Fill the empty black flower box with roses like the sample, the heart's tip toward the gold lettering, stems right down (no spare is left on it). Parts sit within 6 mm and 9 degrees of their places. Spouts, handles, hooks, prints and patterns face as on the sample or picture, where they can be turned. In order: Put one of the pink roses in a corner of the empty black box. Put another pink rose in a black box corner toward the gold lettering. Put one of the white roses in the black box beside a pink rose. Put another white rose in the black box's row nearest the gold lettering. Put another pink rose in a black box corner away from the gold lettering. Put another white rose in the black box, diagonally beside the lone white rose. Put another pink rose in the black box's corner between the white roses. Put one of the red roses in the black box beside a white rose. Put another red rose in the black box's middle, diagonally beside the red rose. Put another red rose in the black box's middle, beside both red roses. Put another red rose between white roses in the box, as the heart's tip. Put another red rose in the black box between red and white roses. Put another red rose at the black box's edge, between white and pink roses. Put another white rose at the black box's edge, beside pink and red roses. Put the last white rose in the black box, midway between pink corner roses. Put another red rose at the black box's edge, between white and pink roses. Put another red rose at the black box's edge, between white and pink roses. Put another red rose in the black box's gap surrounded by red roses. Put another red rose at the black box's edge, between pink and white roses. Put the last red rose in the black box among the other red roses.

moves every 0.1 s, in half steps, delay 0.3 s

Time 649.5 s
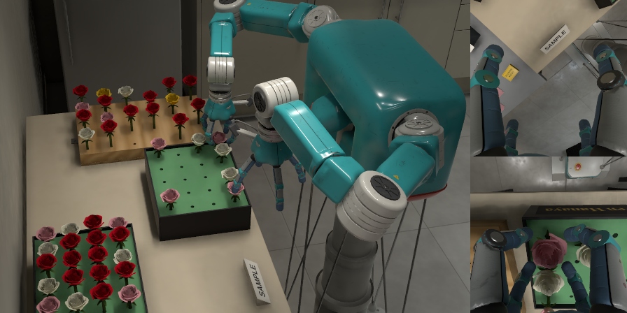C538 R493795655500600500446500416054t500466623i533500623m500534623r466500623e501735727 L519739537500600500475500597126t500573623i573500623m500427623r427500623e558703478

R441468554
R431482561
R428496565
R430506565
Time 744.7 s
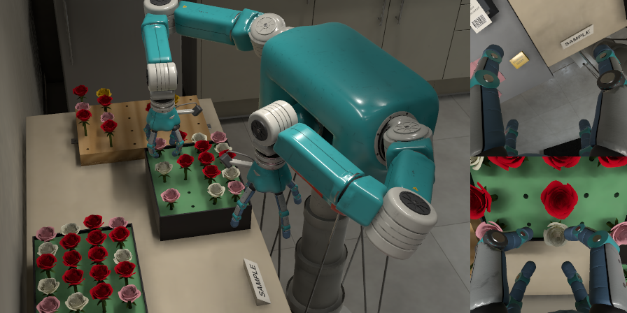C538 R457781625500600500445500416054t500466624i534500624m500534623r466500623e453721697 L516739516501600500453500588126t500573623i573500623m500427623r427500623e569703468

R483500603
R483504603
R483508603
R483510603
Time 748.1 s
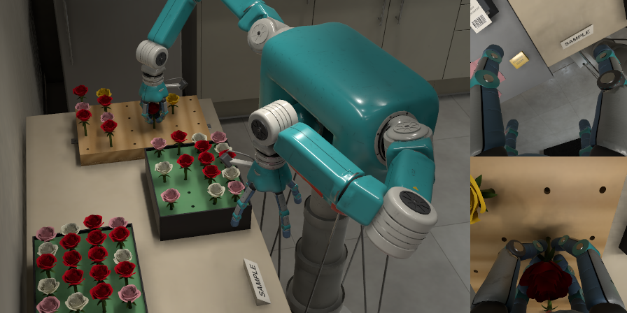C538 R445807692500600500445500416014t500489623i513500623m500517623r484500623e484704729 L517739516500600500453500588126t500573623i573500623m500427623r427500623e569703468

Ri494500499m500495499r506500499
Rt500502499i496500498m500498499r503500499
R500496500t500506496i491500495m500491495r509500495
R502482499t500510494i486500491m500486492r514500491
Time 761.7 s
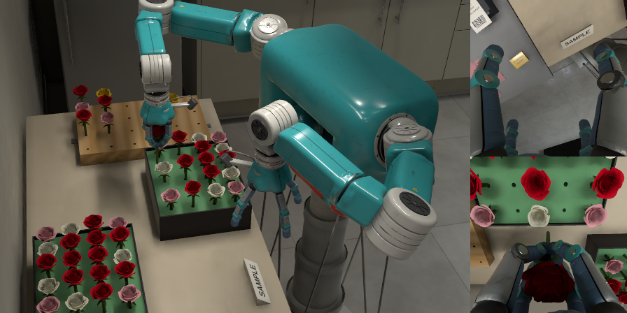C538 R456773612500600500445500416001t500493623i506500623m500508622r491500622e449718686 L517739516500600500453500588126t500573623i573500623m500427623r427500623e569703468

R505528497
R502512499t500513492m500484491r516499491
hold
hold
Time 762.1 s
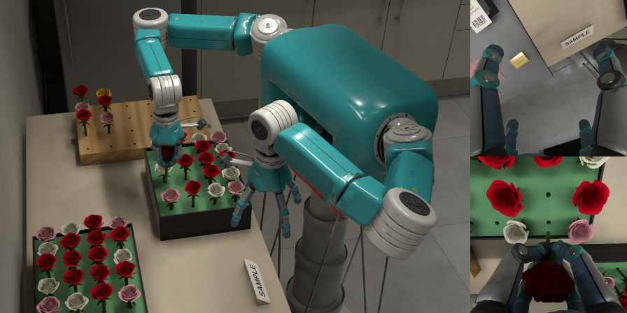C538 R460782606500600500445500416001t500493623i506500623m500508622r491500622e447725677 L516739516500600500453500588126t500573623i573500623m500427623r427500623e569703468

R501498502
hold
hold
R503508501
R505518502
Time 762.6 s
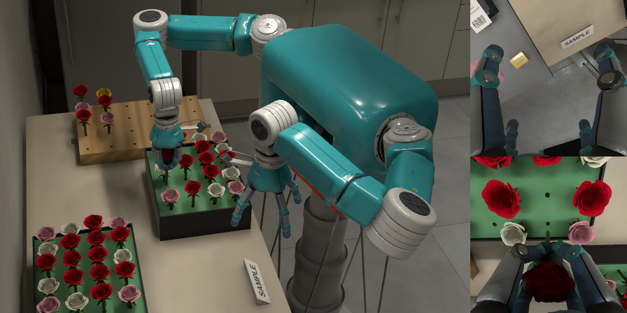C538 R460783605500600500445500416001t500493623i506500623m500508623r491500623e447726676 L517739516500600500453500588126t500573623i573500623m500427623r427500623e569703468

R505524502
R505524502
R503522501
R503518501
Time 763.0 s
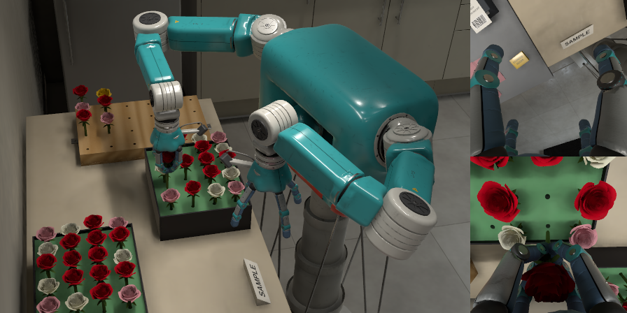C538 R461786606500600500445500416001t500493623i506500623m500508623r491500623e447727676 L517739516500600500453500588126t500573623i573500623m500427623r427500623e569703468

R501516502
R501518502
R501524502
R501530502
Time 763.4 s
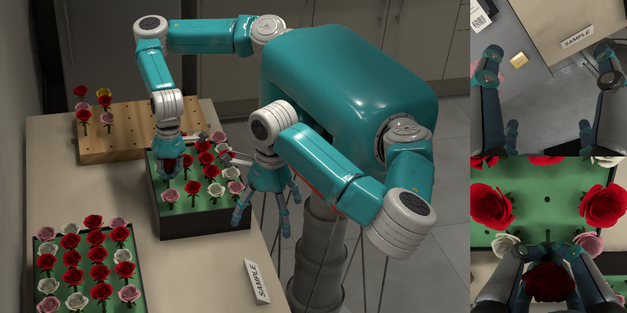C538 R461791606500600500445500416001t500493623i506500623m500508623r491500623e447730676 L517739516500600500453500588126t500573623i573500623m500427623r427500623e569703468

R501532502t500514491r515499490
R501534502m501484490r515499490
R501530502m501484490r515499490
R501524502m501484490r515499491
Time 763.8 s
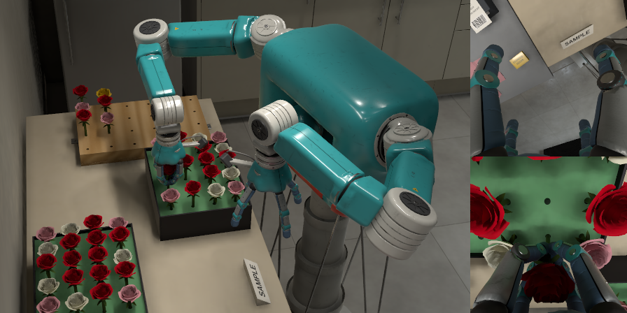C538 R461797606500600500446500416001t500493623i506500623m500508623r491500622e448733676 L517739516500600500453500588126t500573623i573500623m500427623r427500623e569703468

Rm501484490r515499491
R501504502m501484490r515499491
R501502502r515499491
Rr515499491
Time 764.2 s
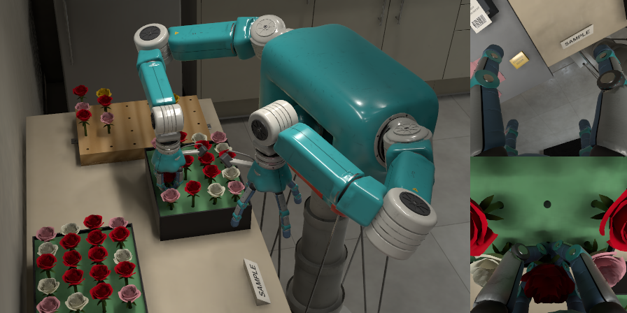C538 R461802606500600500445500416001t500494623i506500623m500508623r491500622e448737676 L517739516500600500453500588126t500573623i573500623m500427623r427500623e569703468

Rt500510494i486500491m501488493r512499494
R501500502t500504498i495500497m500496498r504500498
R501496502t500499500i501500500m500501500r499500500
R501494502t500498500i502500500m500502500r498500500
R501490502t500497500i503500500m500503500r497500500
R501488502t500496500i504500500m500504500r496500500
R503486501t500488500i514500500m500512500r488500500
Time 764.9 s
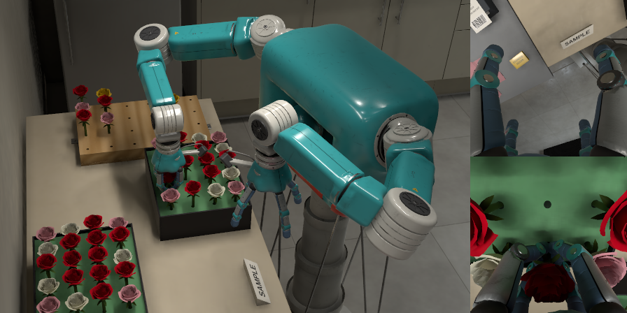C538 R461802606500600500445500416004t500492623i507500623m500509623r489500623e448737676 L517739516500600500453500588126t500573623i573500623m500427623r427500623e569703468

R503486501t500480500i521500500m500519500r480500501
R500486500t500479500i522500500m500520500r479500501
R500486500i516500500r487500500
R501484502r494500500
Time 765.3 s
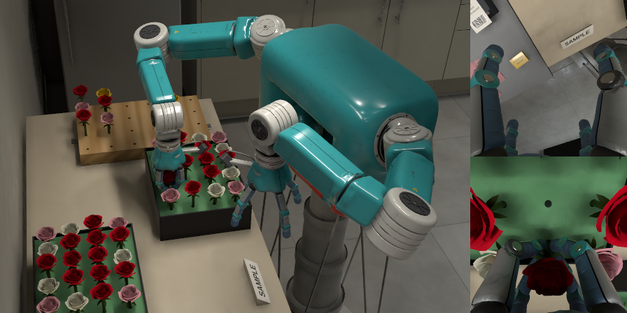C538 R461800606500600500445500416018t500485623i514500623m500516623r483500622e448736676 L517739516500600500453500588126t500573623i573500623m500427623r427500623e569703468

R503482501t500497500
R503482501i503500500
R501480502
R501478502i501500500
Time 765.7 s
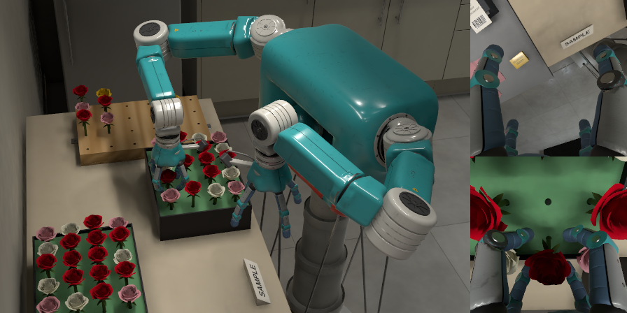C538 R461797606500600500445500416052t500467623i532500623m500533623r467500623e448734677 L516739516500600500453500588126t500573623i573500623m500427623r427500623e569703468

R502476499
R502468499
R499454503
R494446510
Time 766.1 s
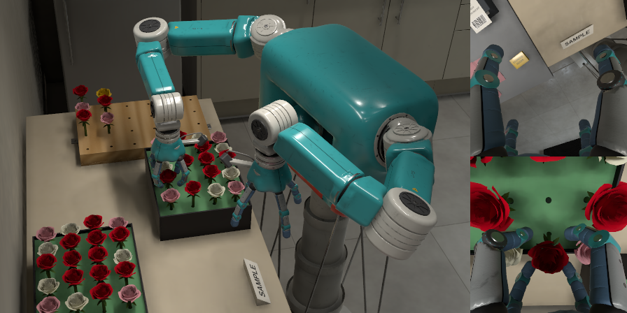C538 R461793606500600500445500416054t500466623i534500623m500533623r467500623e448732677 L517739516500600500453500588126t500573623i573500623m500427623r427500623e569703468

R476452531
R456464553
R442476570
R435486578e526470577
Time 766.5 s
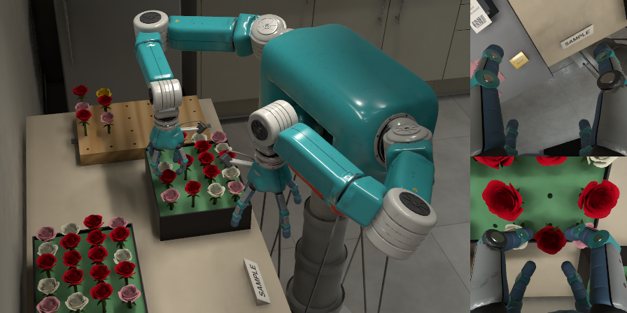C538 R460784607500600500445500416054t500466623i534500623m500533623r467500623e447727678 L517739516500600500453500588126t500573623i573500623m500427623r427500623e569703468

R434490579
R435494576
R433498577
R433500577
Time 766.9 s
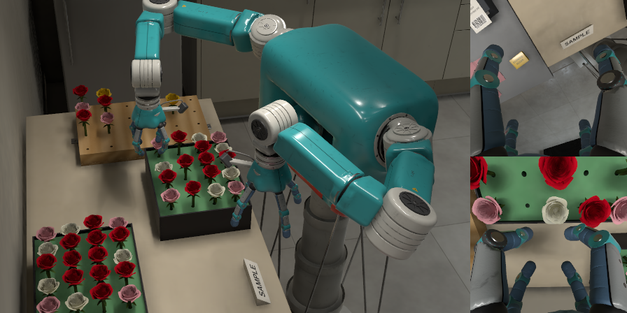C538 R446779623500600500445500416054t500466623i534500623m500533623r467500623e452721693 L517739516500600500453500588126t500573623i573500623m500427623r427500623e569703468

R434500579
R435500578
R433502577
R435504576
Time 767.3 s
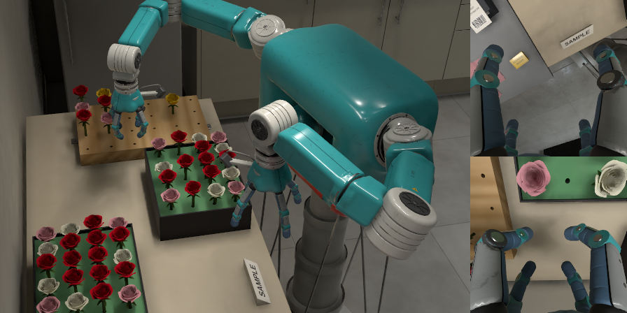C538 R431780640500600500445500416054t500466623i534500623m500533623r467500623e458717705 L517739516500600500453500588126t500573623i573500623m500427623r427500623e569703468

R435506576
R433506577
R435512576e500502500
R436516576
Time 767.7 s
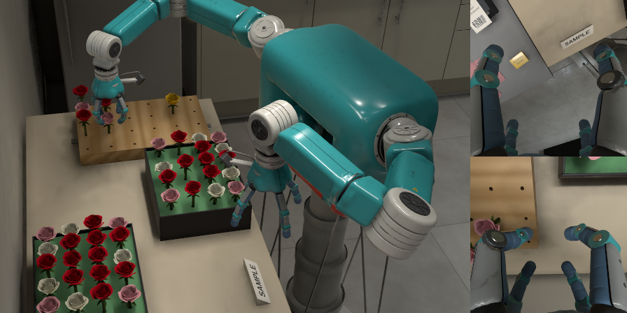C538 R417781657500600500445500416054t500466623i534500623m500533623r467500623e463716712 L517739516500600500453500588126t500573623i573500623m500427623r427500623e569703468

R441524571
R449536562
R466548539
R484556518
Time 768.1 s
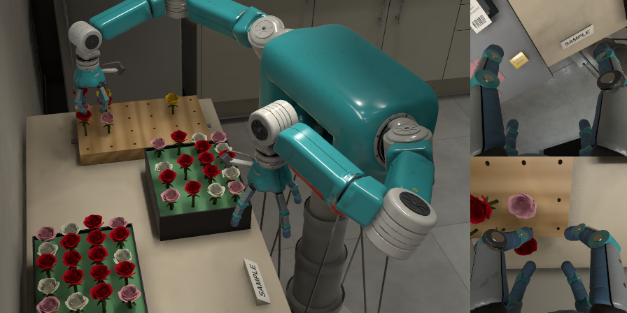C538 R402784674500600500445500416054t500466623i534500623m500533623r467500623e463717712 L517739516500600500453500588126t500573623i573500623m500427623r427500623e569703468

R496546505
R501530502
R501512502
R503502501
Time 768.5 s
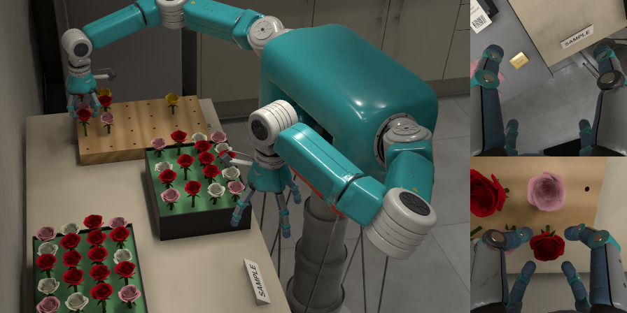C538 R395796681501600500445500416054t500466623i534500623m500533623r467500623e460724709 L516739516500600500453500588126t500573623i573500623m500427623r427500623e569703468

hold
hold
R500506500t500504500i496500500m500496500r504500500
R500514500t500505500i495500500m500495500r505500500
R502518499t500505500i495500500r505500500
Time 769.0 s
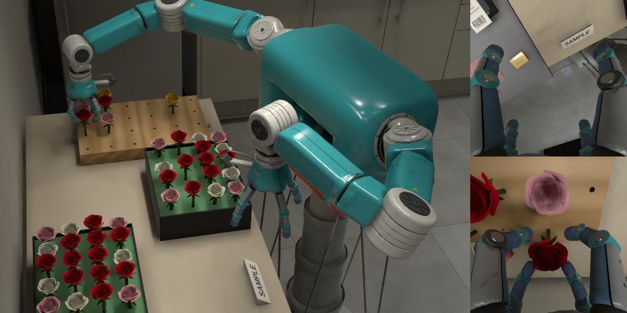C538 R395799681500600500445500416054t500466623i534500623m500533623r467500623e460726708 L517739516500600500453500588126t500573623i573500623m500427623r427500623e569703468

R502516499t500505500i495500500m500495500r505500500
R501512502t500505500i495500500m500495500r505500500
R501510502t500505500i495500500m500495500r505500500
R503510501t500505500i495500500m500495500r505500500
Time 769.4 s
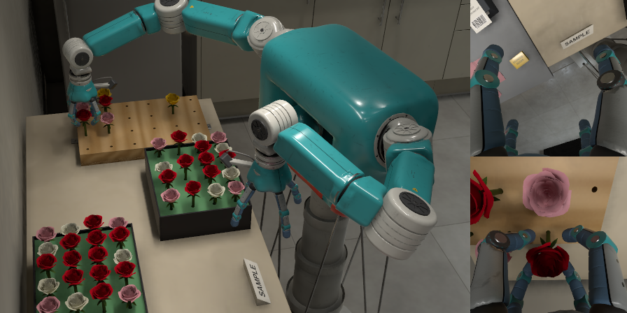C538 R395802681500600500446500416046t500470623i530500623m500530623r470500623e460727708 L516739516500600500453500588126t500573623i573500623m500427623r427500623e569703468

R502508499t500505500i495500500m500495500r505500500
R500506500t500505500i495500500m500495500r505500500
R500504500t500505500i495500500m500495500r505500500
R501504502t500505500i495500500m500495500r505500500
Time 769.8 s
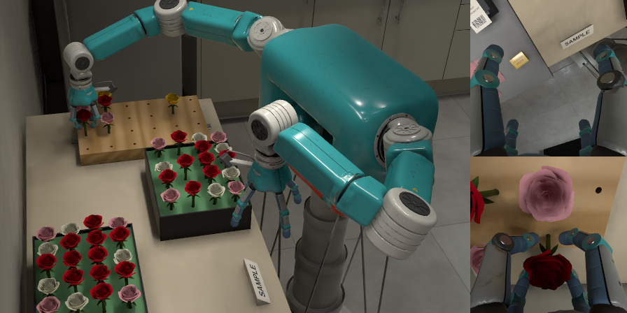C538 R395805681500600500445500416035t500476623i525500623m500524623r476500623e459729707 L517739516500600500453500588126t500573623i573500623m500427623r427500623e569703468

R501502502t500505500i495500500m500495500r505500500
R503500501t500505500i495500500m500495500r506500500
R503500501t500505500i495500500m500495500r506500500
Rt500505500i494500500m500495500r506500500
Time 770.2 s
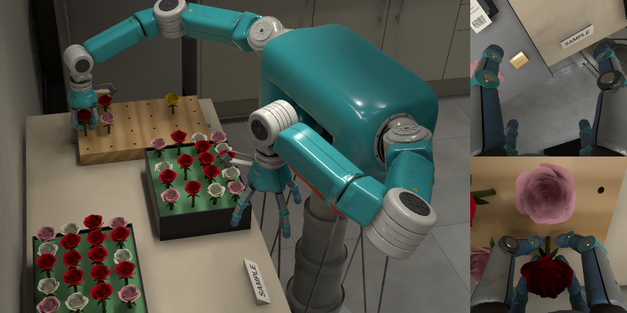C538 R395806681500600500446500416023t500482623i520500623m500519623r481500623e459730707 L517739516500600500453500588126t500573623i573500623m500427623r427500623e569703468

Rt500505500i494500500m500495500r506500500
R500498500t500505500i494500500m500494500r506500500
R500500500t500505500i494500500m500494500r506500500
Rt500505500i494500500m500494500r507500500
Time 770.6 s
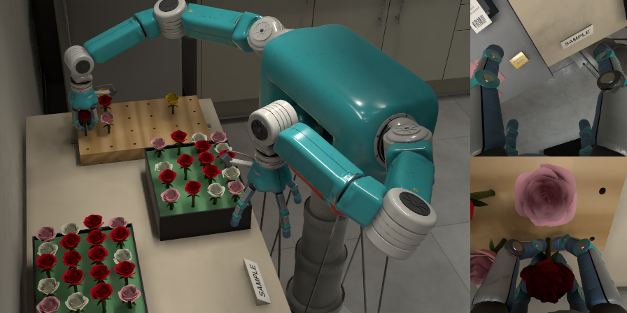C538 R395807681500600500445500416012t500488623i514500624m500514623r487500624e459730707 L517739516500600500453500588126t500573623i573500623m500427623r427500623e569703468

R503496501t500500499m500499499r502500499
R503482501t500505496i492500495m500491495r509500494
R504464500t500510493i485500490m500484490r516500489
R511438492t500514492i481500486m500480487r521500486
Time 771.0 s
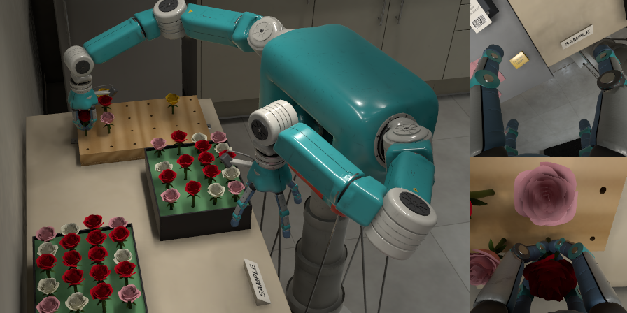C538 R395807681500600500445500416004t500492624i509500624m500510625r492500625e459731707 L517739516500600500453500588126t500573623i573500623m500427623r427500623e569703468

R524422480498500501500t500512493e511452521
R544424463i482500488
R562436446t500510495i485500491m500484490r517500490
R570448437t500508496i488500493m500486492r514500492
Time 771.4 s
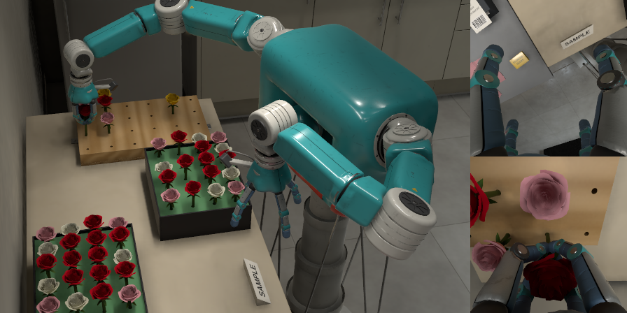C538 R396800680500600500445500416002t500494623i508500623m500509623r493500623e460727709 L516739516501600500453500588126t500573623i573500623m500427623r427500623e569703468

R573454433
R576460431
R576464431t500509494i485500491m500484491r516500490
R576464431t500508495i487500492m500486492r514500491
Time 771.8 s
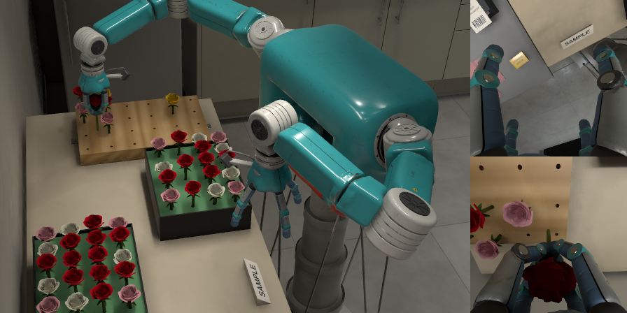C538 R408786670499600500445499416001t500494623i508500623m500509623r493500624e464717714 L517739516501600500453500588126t500573623i573500623m500427623r427500623e568703468

R578466430
R578470430r514500492
R578472430e479494470
R578472430
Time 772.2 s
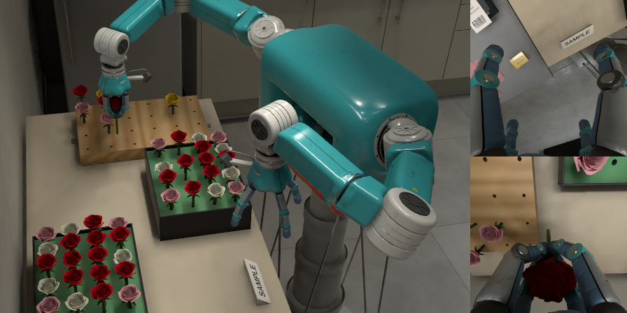C538 R425778654499600500445499416001t500494623i508500623m500509623r493500623e465714714 L517739516501600500453500588126t500573623i573500623m500427623r427500623e568703468

R578470430
R578472430
R578474430
R578482430
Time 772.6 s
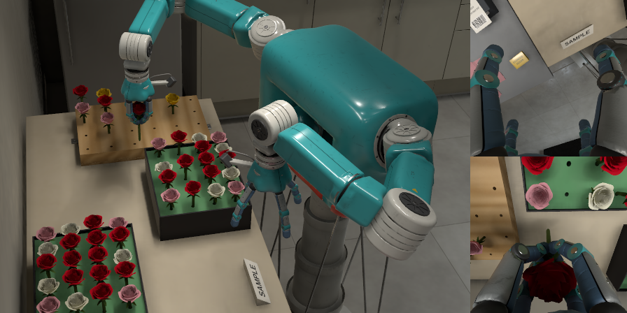C538 R442772639499600500445499416001t500494623i508500623m500509623r493500623e461713709 L517739516501600500453500588126t500573623i573500623m500427623r427500623e568704468

R579494428501500497500
R575516432
R567538439
R546556459
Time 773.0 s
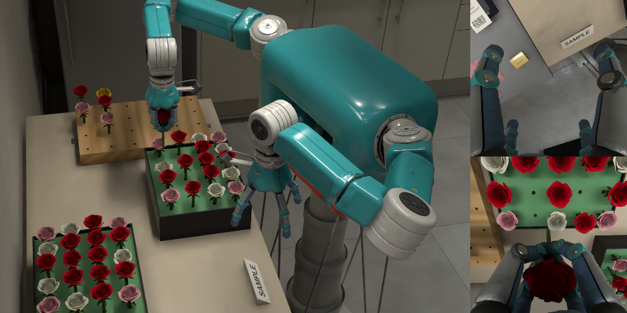C538 R459767623499600500445499416001t500494623i508500623m500509623r493500623e453714695 L517739516500600500453500588126t500573623i573500623m500427623r427500623e568704468

R527562479
R511550492
R504534498
R502516499
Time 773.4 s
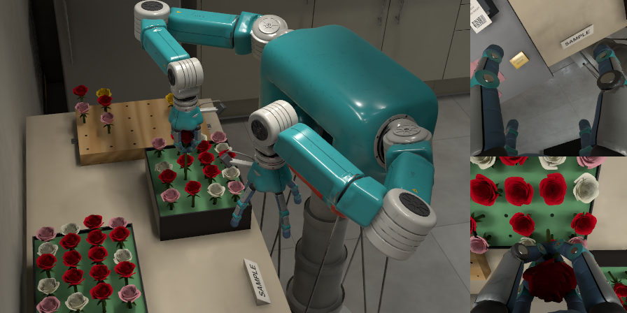C538 R473775610500600500445500416001t500494623i508500623m500509623r493500623e447721677 L517739516500600500453500588126t500573623i573500623m500427623r427500623e568704468

hold
hold
hold
hold
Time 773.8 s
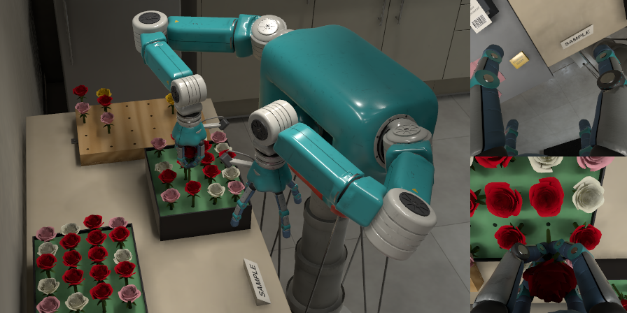C538 R474783608500600500445500416001t500494623i508500623m500509623r493500623e447727675 L517739516500600500453500588126t500573623i573500623m500427623r427500623e568704468

R501508502
R501518502
R501524502
R499524503t500507496m499485491
R501522502
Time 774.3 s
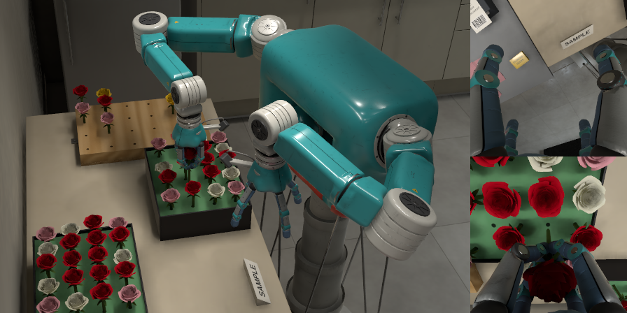C538 R474785609500600500445500416001t500494623i508500623m500509623r493500623e447727676 L517739516500600500453500588126t500573623i573500623m500427623r427500623e568704468

R500518500
R503516501m499486492
R503518501
R504524503
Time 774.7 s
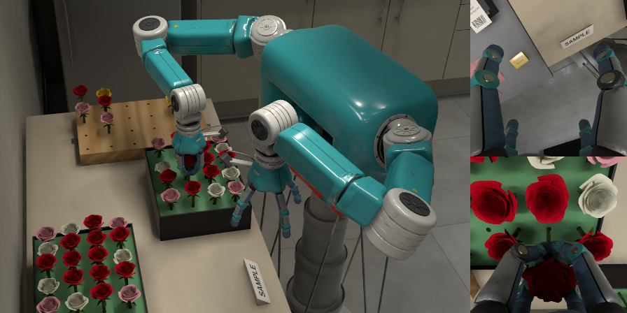C538 R474790609500600500445500416001t500494623i508500623m500508623r493500623e447731676 L517739516500600500453500588126t500573623i573500623m500427623r427500623e568704468

R502530504t500509495i486500491m499484490r516500490
R502534504t500510494i484500490m499482489r518500489e505516502
R502534504t500511494i483500489m499481488r519500488e505514502
R502530504m499481488
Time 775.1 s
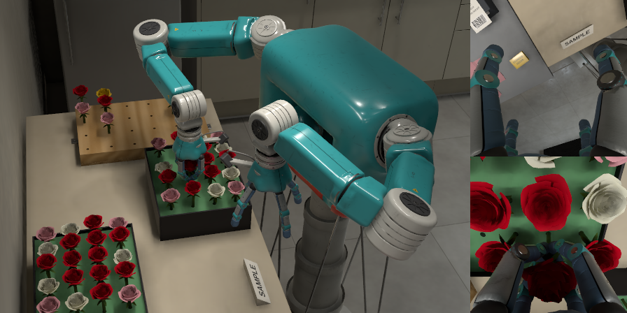C538 R474795609500600500446500416001t500494623i507500623m500508623r493500623e448734676 L517739516500600500453500588126t500573623i573500623m500427623r427500623e568704468

R502526504m499481488
R501514502m499481488
Rm499481488
Rm499481488
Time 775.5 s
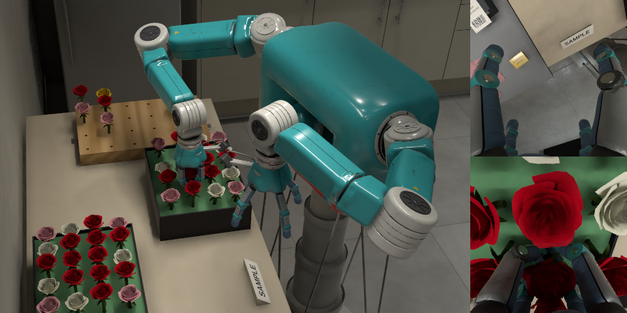C538 R474801609500600500445500416001t500494623i507500623m500508623r493500623e448736676 L517740516501600500453500588126t500573623i573500623m500427623r427500623e569703468

Rm499481488
Rt500508495i487500492m499485491r515500491
R501502502t500503499i495500498m500495498r505500498
R501498502t500499500i501500500m500501500r499500500
R501496502t500498500i502500500m500502500r498500500
R501492502t500497500i503500500m500503500r497500500
R501488502t500496499i504500499m500504499r496500499
R501488502t500488500i512500500m500512500r488500500
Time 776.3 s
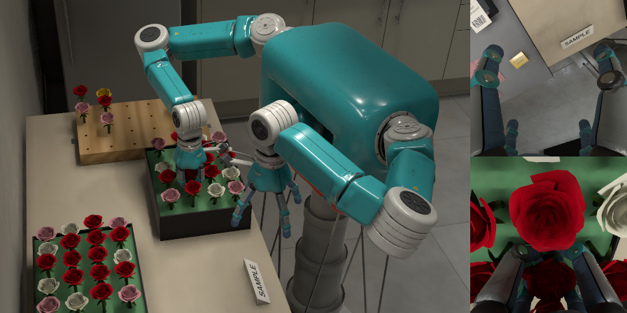C538 R474802609500600500445500416003t500493623i508500623m500509623r492500624e449737676 L517739516500600500453500588126t500573623i573500623m500427623r427500623e569703468

R503488501t500480500i519500500m500519500r481500500
R503486501t500479500i521500500m500520500r478500500
R500484500t500484500i515500500r484500500
R501484502t500489500m500508500
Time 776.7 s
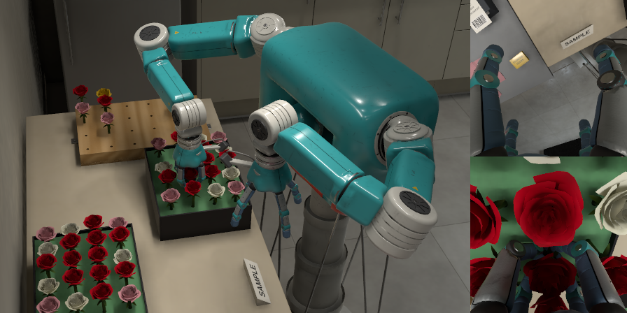C538 R474800609500600500445500416012t500488623i513500623m500514623r488500623e448736676 L517739516500600500453500588126t500573623i573500623m500427623r427500623e569703468

R503482501t500495500
R503482501t500499500
R500482500
R500480500t500502500
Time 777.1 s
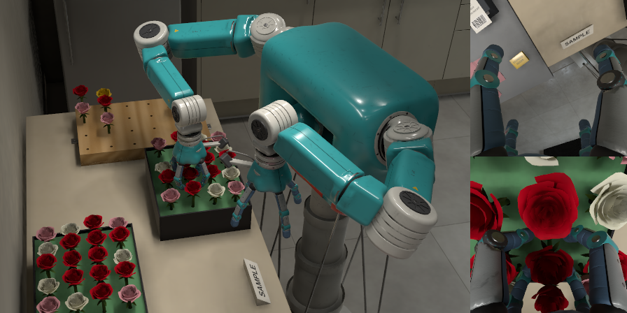C538 R474798609500600500445500416052t500466623i532500623m500532623r468500623e448735676 L516739516500600500453500588126t500573623i573500623m500427623r427500623e569703468

R501474502
R501468502
R500454504
R494444510
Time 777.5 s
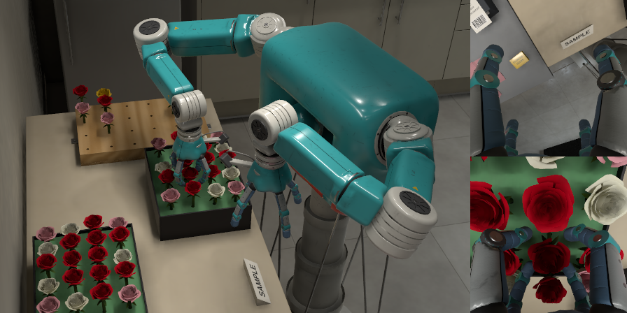C538 R474794609500600500446500416055t500465623i533500623m500533623r466500623e448733676 L516739516500600500453500588126t500573623i573500623m500427623r427500623e569703468

R476452531
R455466556
R443478574
R438486579
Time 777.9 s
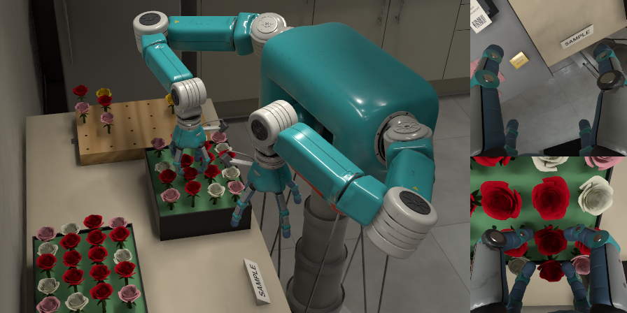C538 R474785610500600500445500416054t500466623i533500623m500533623r466500623e447727678 L517739516500600500453500588126t500573623i573500623m500427623r427500623e569703468

R436490580
R436494580
R437496584501500502500
R438498583
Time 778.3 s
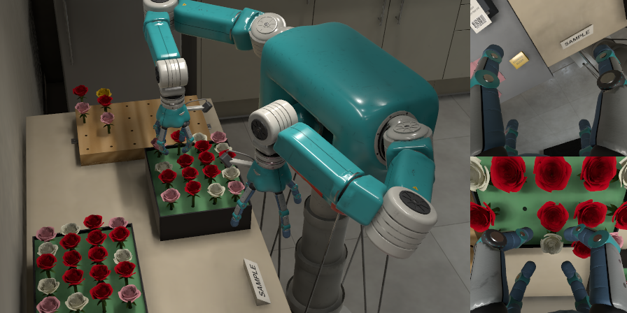C538 R462780625500600500445500416054t500466623i533500623m500533623r466500623e453720697 L516739516500600500453500588126t500573623i573500623m500427623r427500623e569703468

R438500583
R439500585
R441500584
R441502584
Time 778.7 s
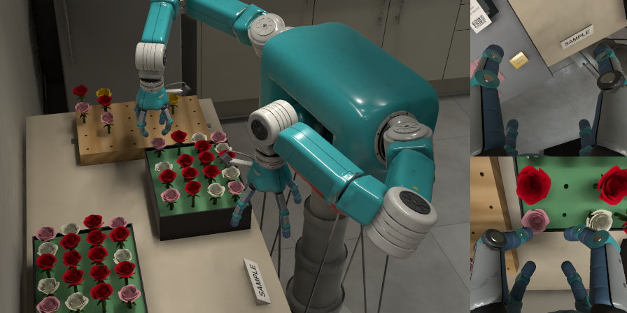C538 R448779643500600500445500416054t500466623i533500623m500533623r466500623e464713713 L517739516500600500453500588126t500573623i573500623m500427623r427500623e569703468

R442504586
R442504586
R444506585
R445508587
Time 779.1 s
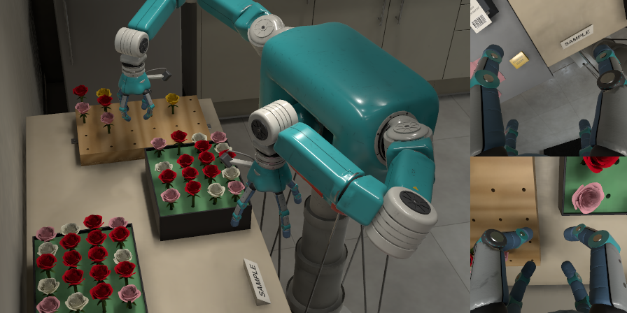C538 R434780662500600500445500416054t500466623i533500623m500533623r466500623e472709721 L517739516500600500453500588126t500573623i573500623m500427623r427500623e569703468

R446512589
R446516586e496502497
R451524581e490510494
R457532571499500503500
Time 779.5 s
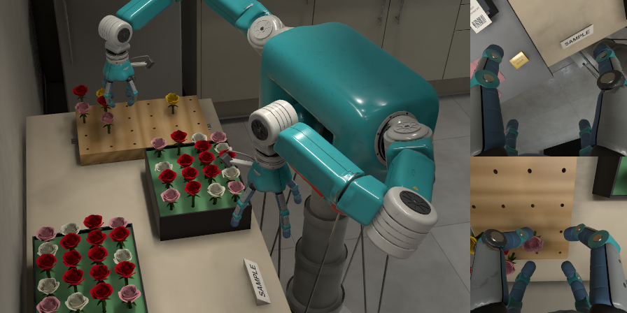C538 R421782681500600500445500416054t500466623i533500623m500533623r466500623e476707724 L517739516500600500453500588126t500573623i573500623m500427623r427500623e569703468

R474548548
R487556523
R497546506
R500530500
